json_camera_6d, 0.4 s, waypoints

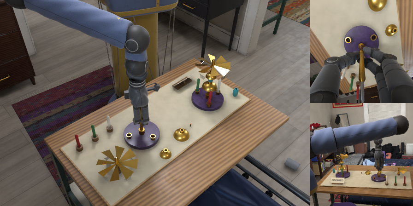R -63 62 1217, 0 73 69, 29 66 -69, 0, tips 0 -13 175, 15 13 179, -15 -2 173. Base. Camera 1800, 0 -72 -69
{"arm": {"position": [-0.063, 0.062, 1.217], "rotation": [0.957, -0.195, 0.212, 0.288, 0.659, -0.695], "gripper": 0.000, "thumb": [0.000, -0.013, 0.175], "index": [0.015, 0.013, 0.179], "middle": [-0.015, -0.002, 0.173]}, "base": [0.000, 0.000, 0.000]}

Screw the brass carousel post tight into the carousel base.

{"arm": {"position": [-0.063, 0.059, 1.220], "rotation": [0.999, -0.032, 0.040, 0.051, 0.688, -0.723], "gripper": 0.000, "thumb": [0.000, -0.016, 0.175], "index": [0.015, 0.015, 0.179], "middle": [-0.015, 0.000, 0.173]}, "base": [0.000, 0.000, 0.000]}
